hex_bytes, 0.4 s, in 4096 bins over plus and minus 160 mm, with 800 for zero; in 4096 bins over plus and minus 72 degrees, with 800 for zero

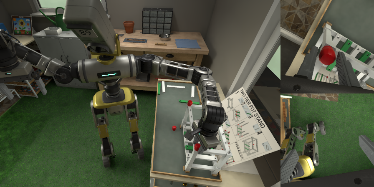R -445 370 432, 0 100 0, -97 0 -22, 110. L 248 594 330, 0 100 0, -18 0 98, 35. Base. Camera 844, -1 66 76, 100 1 0

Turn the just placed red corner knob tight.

8008008008008008000008058017FF8047FDCF9FFF800800800
